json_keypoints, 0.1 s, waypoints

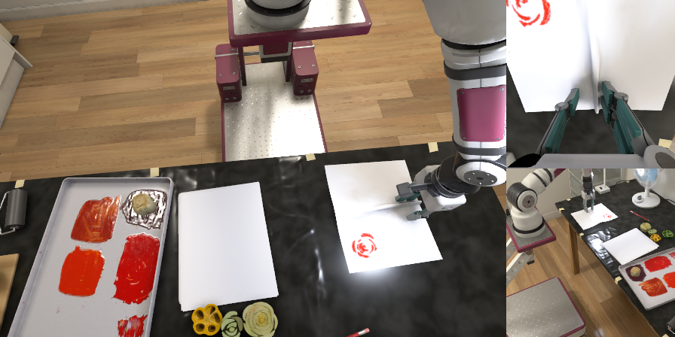R 718 274 779, 1 0 -100, -100 1 -1, 38. Camera 885 -84 1422, -43 -2 -90, 7 100 -6
{"arm": {"points": [716.8, 273.7, 899.4, 746.7, 273.7, 779.6, 688.7, 274.0, 779.2]}}

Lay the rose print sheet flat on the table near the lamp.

{"arm": {"points": [714.3, 272.3, 895.1, 750.7, 273.1, 775.6, 681.2, 273.5, 774.6]}}
